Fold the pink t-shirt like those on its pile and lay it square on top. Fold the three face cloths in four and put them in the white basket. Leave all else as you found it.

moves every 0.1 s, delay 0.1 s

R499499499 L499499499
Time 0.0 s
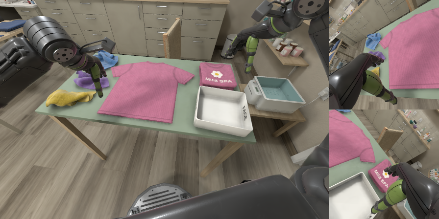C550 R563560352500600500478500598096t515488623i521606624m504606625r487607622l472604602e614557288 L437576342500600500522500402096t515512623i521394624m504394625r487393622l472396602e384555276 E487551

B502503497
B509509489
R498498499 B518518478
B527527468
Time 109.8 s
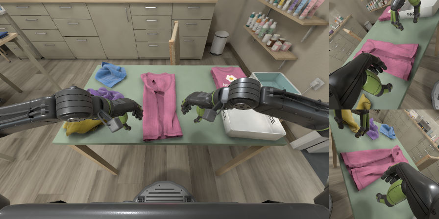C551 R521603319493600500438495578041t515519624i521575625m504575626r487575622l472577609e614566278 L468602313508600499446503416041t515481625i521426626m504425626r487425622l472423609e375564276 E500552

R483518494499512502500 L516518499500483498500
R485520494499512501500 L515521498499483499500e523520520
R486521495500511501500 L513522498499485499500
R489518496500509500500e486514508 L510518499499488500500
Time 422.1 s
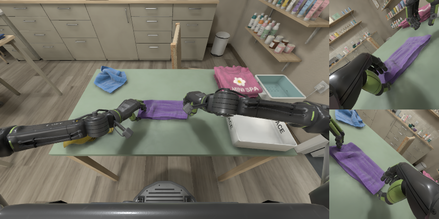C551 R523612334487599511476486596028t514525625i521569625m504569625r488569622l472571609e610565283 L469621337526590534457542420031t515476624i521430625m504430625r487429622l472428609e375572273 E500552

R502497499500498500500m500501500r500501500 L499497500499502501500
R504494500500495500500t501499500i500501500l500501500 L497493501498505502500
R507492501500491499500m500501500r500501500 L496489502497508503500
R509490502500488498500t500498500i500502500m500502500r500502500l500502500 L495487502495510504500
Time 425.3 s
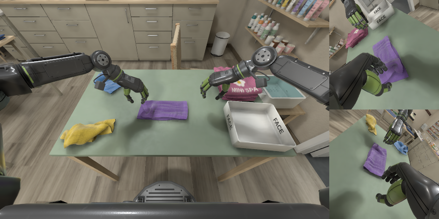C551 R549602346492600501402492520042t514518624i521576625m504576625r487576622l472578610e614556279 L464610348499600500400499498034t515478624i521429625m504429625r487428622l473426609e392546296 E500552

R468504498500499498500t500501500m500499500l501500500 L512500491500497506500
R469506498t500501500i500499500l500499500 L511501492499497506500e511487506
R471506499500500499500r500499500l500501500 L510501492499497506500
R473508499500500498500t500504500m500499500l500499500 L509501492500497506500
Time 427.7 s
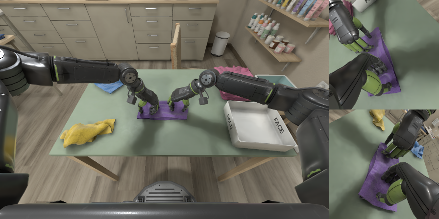C551 R513624345500600500401500517037t515521625i521573625m504573625r487574622l473575609e595565296 L475622340473596497405473485034t515478624i521429625m504429625r487428622l473426609e407539304 E500552

Rt500499499 L486499497
R499501499t500499500 L486499497
Rt500499500 L485500497
R500501499i500499499 L485500496
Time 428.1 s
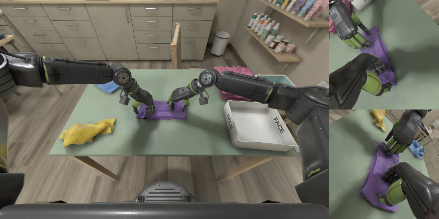C551 R513624345500600500401500516038t515520624i520574626m504573625r487574622l473575609e594564297 L469622339473596497405473485035t515478624i521428626m504428626r487428622l473426609e402538302 E500552

L485500496
L485501496
L485500497i500504499
Ri501498500m501500501 L486500497
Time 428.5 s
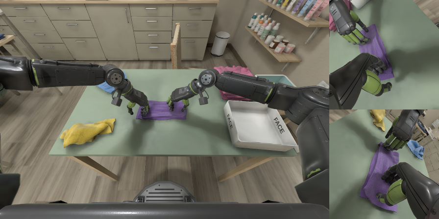C551 R513624345500600500401500516038t515521624i521574625m504573625r487574622l473575609e595564297 L464622338473596497405473485035t515478624i521426626m504429625r487428622l473426609e397539299 E500552

L487499497e492499494
L487499496i500499500e494498495
Ri500499500 L488499497
L490499497
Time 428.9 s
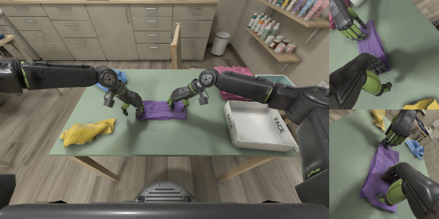C551 R513624345500600500401500516037t515521624i521573625m505573626r487574622l473575609e595564297 L457622337473596496405473485034t515478624i521429625m504429625r487428622l473426609e393539296 E500552

L493498498
Rm499500500
hold
hold
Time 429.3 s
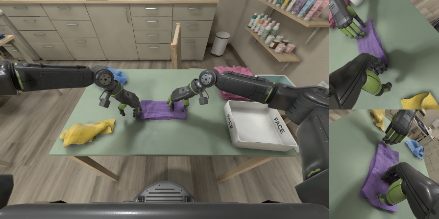C551 R513624345500600500401500516037t515521624i521573625m504573625r487574622l473575609e595564297 L454622337473596497405473485034t515478624i521429625m504429625r487428622l473426609e391539294 E500552

Rm500501500
hold
hold
L501499500
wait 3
Rt499499501 L502493503500502497500
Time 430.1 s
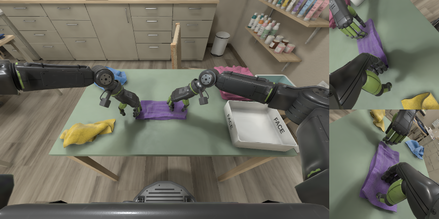C551 R513624345500600500401500516037t515521624i521573625m504573625r487574622l473575609e595564297 L455622337473596496405473485034t515478624i521429625m504429625r487428622l473426609e391539294 E500552

L504486507500504493500
R501501499 L505484508501505491500
Ri499500500 L504485509501505491500
L504484509501505492500
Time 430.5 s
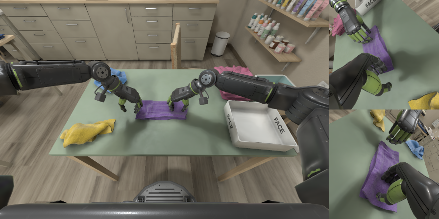C551 R513624345500600500401500516037t515521625i521573625m504573625r487574622l473575609e595564297 L457617340483598498402482491034t515478624i521429625m504429625r487428622l473426609e390541293 E500552

L504485508501504493500
Rt500499499 L503491505500502495500
L502497501500501498500
Ri501500500
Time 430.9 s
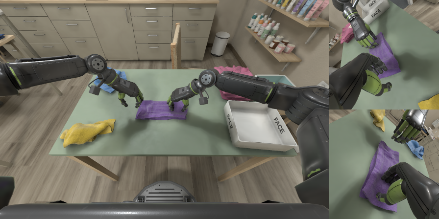C551 R513624345500600500401500516037t515521625i520573625m504573625r487574622l473575609e595564297 L458612343492600499400491496034t515478624i521429625m504429625r487428622l473426609e389543293 E500552

hold
R502499499t500498500i501502500m500502500r500501500l500501500
R504490499 L504500501500501499500
R507479499t499496500i500503500m499503500r500502500l500503500 L508501502500501498500
R512472499t500498500m500502500 L512503503500502498500
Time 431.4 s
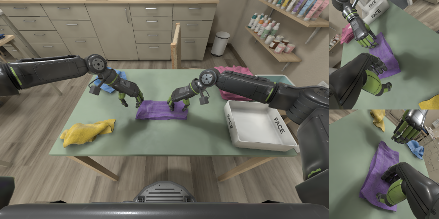C551 R514623345500600500401500516039t515520624i521574625m504575625r487575622l473576610e595563296 L459613343492600500400492497034t515478624i521429625m504429625r487428622l473426609e389544293 E500552

R518472498m500501500 L513504504500503497500i500499500e509505508
R524477499501499500500r500501500 L512506503500503496500i500500501e508506507
R528482499500498500500t500499500r500501500l500501500 L509508503501502496500
R534486499500497499500r500501500 L506509502501502497500i500501500
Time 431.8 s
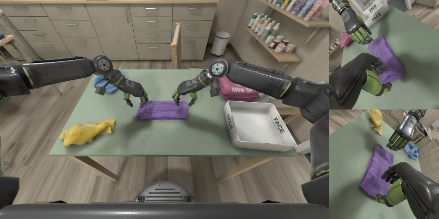C551 R521612345500600501401500516043t515518624i521576625m504576625r487576622l473578610e601559293 L464615345497600500400497500035t515478624i521428625m504429625r487428622l473426609e392546296 E500552

R539487499500497500500i500501500m500501500r500502500l500502500e518494484 L504509501500502498500
R544490498500498500500e518496483 L503510501
R546493498499498500500t500499500i500501500e518497481 L502512500
R542496498499498500500i500501500m500501500 L501511500
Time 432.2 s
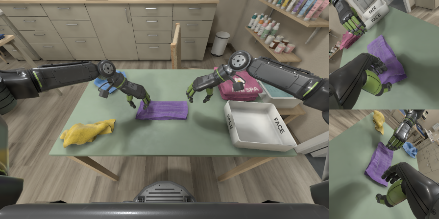C551 R538607345500600501401500512044t515517624i521577625m504577625r487578622l472580610e609557285 L466619346500600500400500503034t515478624i521429625m504429625r487428622l473426609e394550297 E500552

R533497498 L500509500
R518498498500499499500
hold
hold
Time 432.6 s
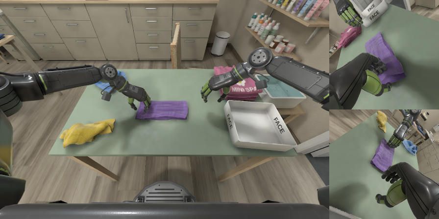C551 R552606344500600500400500510046t515516624i521577625m504578625r487578622l472580610e613556280 L466623347500600500400500503034t515478624i521429625m504429625r487428622l473426609e394552298 E500552

hold
hold
R500499499
L499499498
hold
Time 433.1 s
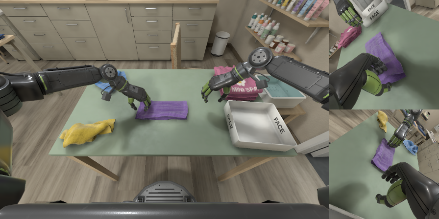C551 R552606344501600500400501510046t515516624i521578625m504578625r487578622l472580610e613556280 L466623347500600500400500503034t515478624i521429625m504429625r487428622l473426609e394552298 E500552

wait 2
L500500499
L500501499
L500502499
L500502499
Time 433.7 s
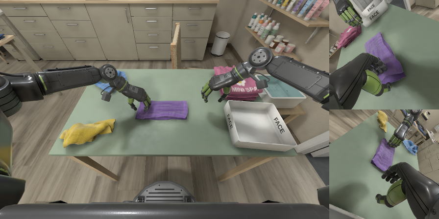C551 R552606344501600500400501510046t515516624i521578625m504578625r487578622l472580610e613556280 L466624346500600500400500503034t515478624i521429625m504429625r487428622l473426609e394552298 E500552

L499502499
L499502499
hold
hold
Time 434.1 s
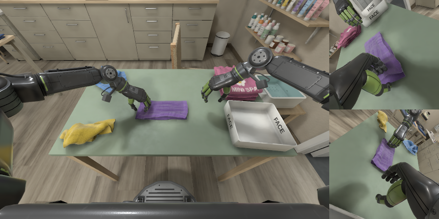C551 R552606344501600500400501510046t515516624i521578625m504578625r487578622l472580610e613556280 L466624347500600500400500503034t515478624i521429625m504429625r487428622l473426609e394553298 E500552

L499502499
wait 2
L497503499500500494500i499499501m500499500
L496504499500500488500
L496503499500500491500
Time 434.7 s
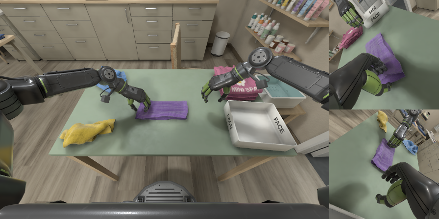C551 R552606344501600500400501510046t515516624i521578625m504578625r487578622l472580610e613556280 L466625347504600500400504503033t515478624i521430625m504430625r487428622l473426609e393554297 E500552

Li500498500m499498501
hold
hold
Lt501496500i500503500m500501500r500506500l500507500
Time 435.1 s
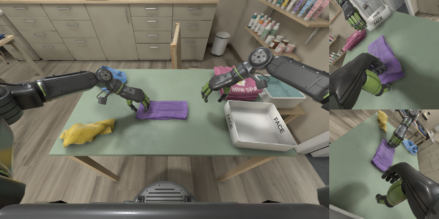C551 R552606344501600500400501510046t515516624i521578625m504578625r487578622l472580610e613556280 L466625347512599500401512503034t515477624i521429625m503428625r487428622l473426609e391558296 E500552

L500502499t501487497i500509498m501503499
L501501499t502476493i500514496m501506498
Lt503469489i500518495m501509498r500503499l500503500
L500501499i500515496m500508498r500503500l500502500
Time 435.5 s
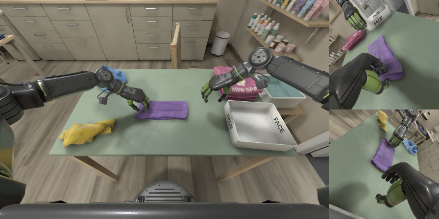C551 R552606344501600500400501510046t515516624i521578625m504578625r487578622l472580610e613556280 L466625347512599500401512503011t516461620i521438623m504433624r487434622l473433609e391558296 E500552

L500501499i499512497m500507499r500504500l500503500
L501501498t502484493i499514496m500506499r500504500l500504500
Lt502483492m500506499r500504500l500504500
L501502499t502482492i500515495m500506499r500504500l500504500
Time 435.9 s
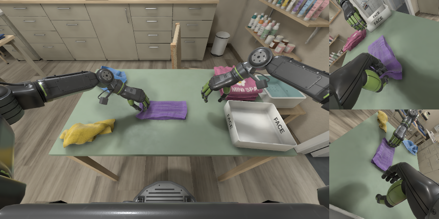C551 R552606344501600500400501510046t515516624i521578625m504578625r487578622l472580610e613556280 L467625347512599500401512503003t516457620i521439624m504439623r487438622l472436610e392558296 E500552

Lt502481491i499516494m500506498r500504500l500503500
L501501499l500503500
Lt502480490i499517494m500506498r500503500
L501502499i500518494l500502500
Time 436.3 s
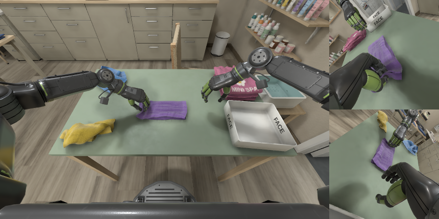C551 R552606344501600500400501510046t515516624i521578625m504578625r487578622l472580610e613556280 L468625347512599500401512503002t516457620i520439624m504441623r487442622l472440610e392558296 E500552

L501502499
Lt503479490r500502500
Li499518493m501505498l500501500
L500501498m501506498
Lt502478489i499519493r500502500l500502500
L500502499m500506498
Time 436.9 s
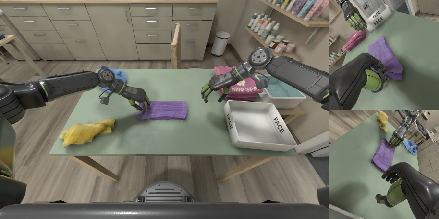C551 R552606344501600500400501510046t515516624i521578625m504578625r487578622l472580610e613556280 L468625347512599500401512503001t516457621i520440625m504442623r487444622l472442610e392558296 E500552

hold
Lt503477489i499520493m500506498
Lr500502499l500501500
Lt503476488
Lt503475488i500521492m500507498l500502500
L500497499500500500500r501502500
L501493499m500507497
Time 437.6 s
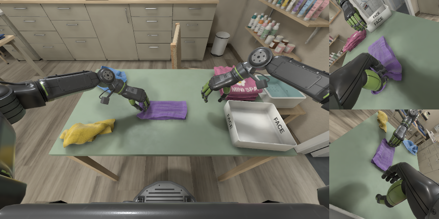C551 R552606344501600500400501510046t515516624i521578625m504578625r487578622l472580610e613556280 L468625347512599500401512503000t515458622i518441626m504444624r487446621l472445610e392558296 E500552

L502489499t505474487i502522491m501507497r500502500l500501500
L502485499t505473487r500502500
L502483499
L503483499
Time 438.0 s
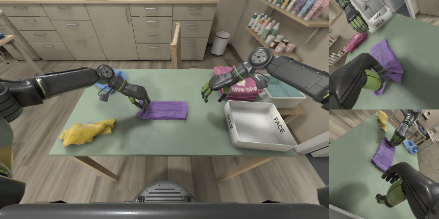C551 R552606344501600500400501510046t515516624i521578625m504578625r487578622l472580610e613556280 L469620346512599500401512503000t513458622i516440626m504444624r487449622l472447610e392556296 E500552

L503486499m501508496l501501500
L501492499i504523491
hold
hold
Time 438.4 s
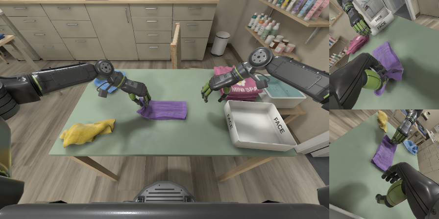C551 R552606344501600500400501510046t515516624i521578625m504578625r487578622l472580610e613556280 L470616346512599500401512503000t516457622i520440626m504444625r488449622l473447610e392554296 E500552

Lt503473486r500501500
hold
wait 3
L502495499500500501500l500501500
L506490500500500502500
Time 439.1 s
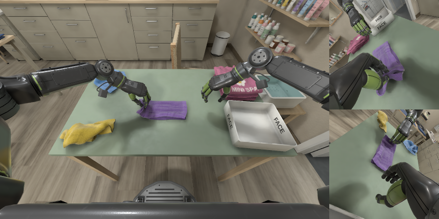C551 R552606344501600500400501510046t515516624i521578625m504578625r487578622l472580610e613556280 L470616346512599500401512503000t517457623i523442626m504444624r488450622l473448610e392554296 E500552

Re499501501 L511486500500500504500e510485508
L515483499500500505500
L519482499500500506500
L521485499500500507500m500508497
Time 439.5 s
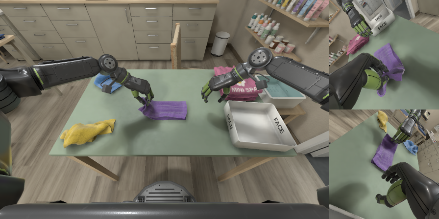C551 R552606344501600500400501510046t515516624i521578625m504578625r487578622l472580610e613557280 L474611346507600500400507503000t517457623i523442626m504444624r488450622l473449610e395549299 E500552

L523487500500500508500
L525488500500500509500i496522491
L526492499501500509500t503472485m501508496e531482513
L526497499501500509500e533485512
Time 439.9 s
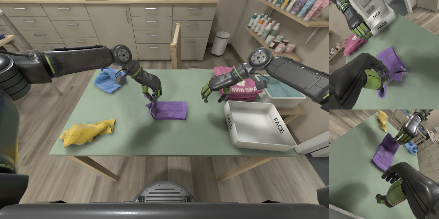C551 R552606344501600500400501510046t515516624i521578625m504578625r487578622l472580610e613557280 L484605346495600499400495503000t516458623i524443626m503445625r488450622l473449610e405542304 E500552

L526499499501500509500r500501500e536488512
L527501500500500509500m501508496e537491510
L526504500500500508500t503471485l500501500e538494509
L525507499500500508500e538499508
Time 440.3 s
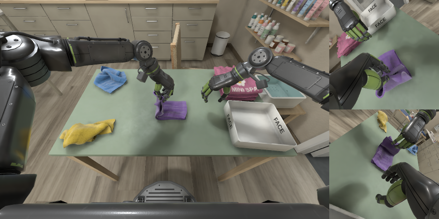C551 R552606344501600500400501510046t515516624i521578625m504578625r487578622l472580610e613557280 L494604346482598500402482502000t516458623i527446626m504445624r488451622l473449610e421535309 E500552

L523509499501500507500
L522512499501500507500m500509496
L520514499500500506500
L518514499500500505500
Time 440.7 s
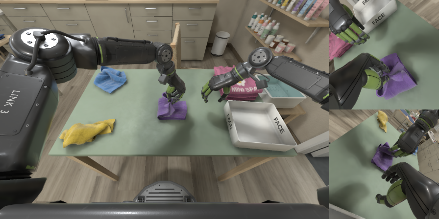C551 R552606344501600500400501510046t515516624i521578625m504578625r487578622l472580610e613557280 L504608346471596500404471502000t516458623i527445626m505445625r488451622l473449610e436536311 E500552

L513511499501500504500
L508507498501501503500
L503503498
hold
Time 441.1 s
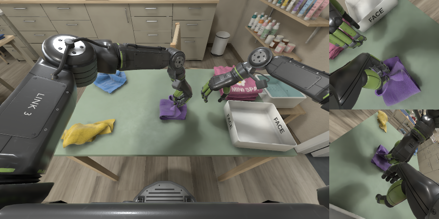C551 R552606344501600500400501510046t515516624i521578625m504578625r487578622l472580610e613556280 L512614346463593501407463502000t516458623i527446626m504446625r488451622l473450610e445539312 E500552

hold
hold
hold
hold
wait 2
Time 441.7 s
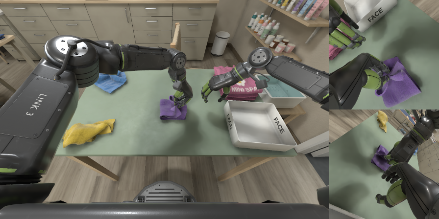C551 R552606344501600500400501510046t515516624i521578625m504578625r487578622l472580610e613556280 L512615346463593501407463503000t516458623i527446626m504446625r488451622l473450610e446539312 E500552

R507497499 L503501499
R516495498 L507504499
R520495498500500501500 L509505499500500501500
R521495498 L509505499e511511500
